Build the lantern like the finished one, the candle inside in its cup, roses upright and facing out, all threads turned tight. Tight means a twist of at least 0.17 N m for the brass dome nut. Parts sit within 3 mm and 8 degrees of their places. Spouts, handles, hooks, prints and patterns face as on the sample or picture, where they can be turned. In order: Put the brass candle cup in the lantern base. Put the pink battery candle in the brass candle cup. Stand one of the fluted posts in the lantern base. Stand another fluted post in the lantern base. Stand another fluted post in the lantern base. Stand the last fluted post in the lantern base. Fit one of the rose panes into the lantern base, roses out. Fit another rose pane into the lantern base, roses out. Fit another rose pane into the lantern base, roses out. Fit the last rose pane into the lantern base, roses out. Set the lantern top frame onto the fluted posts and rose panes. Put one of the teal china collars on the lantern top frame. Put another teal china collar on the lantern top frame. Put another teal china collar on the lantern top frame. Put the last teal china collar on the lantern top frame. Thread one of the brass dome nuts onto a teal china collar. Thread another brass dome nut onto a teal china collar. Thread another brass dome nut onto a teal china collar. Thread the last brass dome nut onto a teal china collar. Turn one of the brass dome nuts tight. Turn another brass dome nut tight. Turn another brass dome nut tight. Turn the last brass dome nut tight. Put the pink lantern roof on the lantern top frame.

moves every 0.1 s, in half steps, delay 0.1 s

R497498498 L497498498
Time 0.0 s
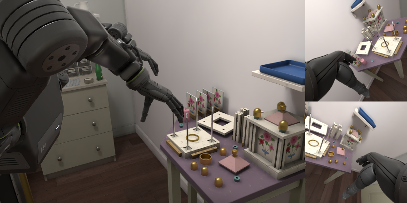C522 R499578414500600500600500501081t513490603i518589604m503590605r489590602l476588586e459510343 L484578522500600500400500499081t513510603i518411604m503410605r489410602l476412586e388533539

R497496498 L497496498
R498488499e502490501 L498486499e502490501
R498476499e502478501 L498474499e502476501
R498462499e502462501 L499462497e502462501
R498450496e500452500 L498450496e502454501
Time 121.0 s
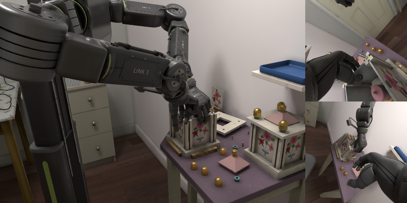C522 R512583414500600500548500588033t513516605i520562605m505562605r492534556l483533550e452513345 L534605463522597508456503590015t513475605i520447606m505448605r491465553l482467549e518525546

L509428530496486499500
L519424555491476499500m500499500r500501501e483458563
L528440578487466498500e471474581
L534460594485458497500e461492589
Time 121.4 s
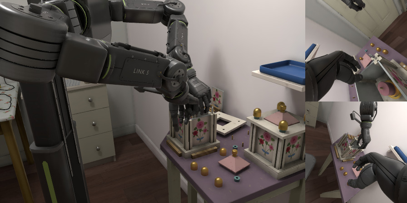C522 R512583414500600500548500588033t513516605i520562605m505562605r492534556l483533550e452513345 L535596467521597507450505587015t513475605i520447606m506447605r491465555l482467550e517519552

L536472602483456496500e452502591
L536478605484454495500
L537482603484454492500
L537486603484452492500
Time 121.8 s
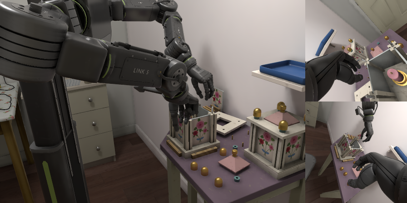C522 R512583414500600500548500588033t513516605i520562605m505562605r492534556l483533550e452513345 L541590483522598503431513571015t513475605i520447606m506447605r491466555l482467550e509518567

L536490602485452490500
L536494602486452488500e448516554
L537500601486452488500e453512546
L535506600487452487500e458512539
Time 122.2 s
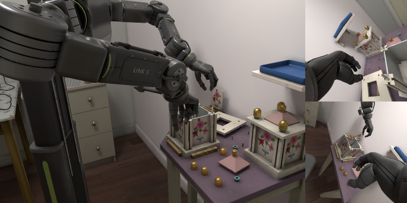C522 R512583414500600500548500588033t513516605i520562605m505562605r492534556l483533550e452513345 L548588500526596501415523548015t513475605i520447606m506447605r491466555l482467550e500521579

L535510600490454486500
L535516600490454486500
L535522597491452485500
L535528597491452485500
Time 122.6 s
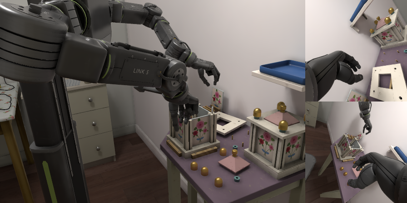C522 R512583414500600500548500588033t513516605i520562605m505562605r492534556l483533550e452513345 L554590516533594502408532522015t513475605i520447606m506447605r491466555l482467550e492524585

L535532597494452484500e489522502
L535534597494452484500
L536536595495452482500
L532536593497454483500
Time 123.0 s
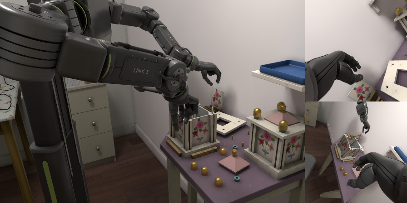C522 R512583414500600500548500588033t513516605i520562605m505562605r492534556l483533550e452513345 L561595533540592508408540495015t513475605i520447606m506447605r491466555l482467550e489528587

L532534590499456483500
L527532575500462486500
L519534551499472490500
L510528528500484493500
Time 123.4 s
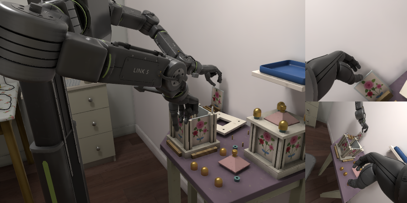C522 R512583414500600500548500588033t513516605i520562605m505562605r492534556l483533550e452513345 L567601548545588517417548471015t513475605i520447606m506447605r491466555l482467550e489532585

Le509508489
hold
hold
hold
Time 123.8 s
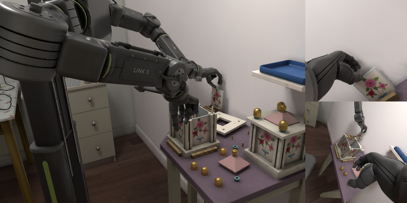C522 R512583414500600500548500588033t513516605i520562605m505562605r492534556l483533550e452513345 L568604552546586520421550466015t513475605i520447606m506447605r491466555l482467550e490535584

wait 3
L498498499
L499498497
hold
L498500499
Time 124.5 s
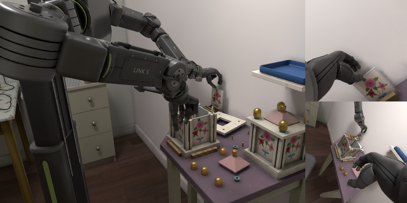C522 R512583414500600500548500588033t513516605i520562605m505562605r492534556l483533550e452513345 L569604552546586520421550466015t513475605i520447606m506447605r491466555l482467550e490534583

hold
hold
L499508502
L499518502
L500530500
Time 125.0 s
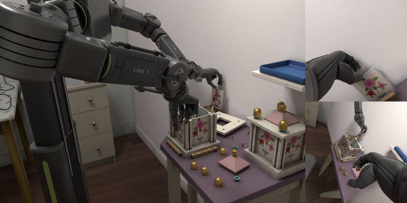C522 R512583414500600500548500588033t513516605i520562605m505562605r492534556l483533550e452513345 L569605552546586520421550466015t513475605i520447606m506447605r491466555l482467550e491535583

L498538499
L497536501
L497528501
L497518501
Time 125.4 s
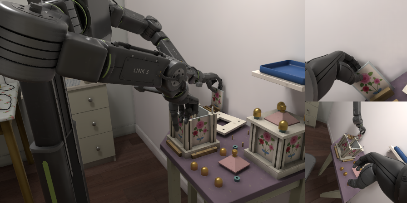C522 R512583414500600500548500588033t513516605i520562605m505562605r492534556l483533550e452513345 L569611552546586520421550466015t513475605i520447606m506447605r491466555l482467550e491538581

hold
L497502501
Lt500496499i500505499m500502500
Lt500494499i500507499m500505500
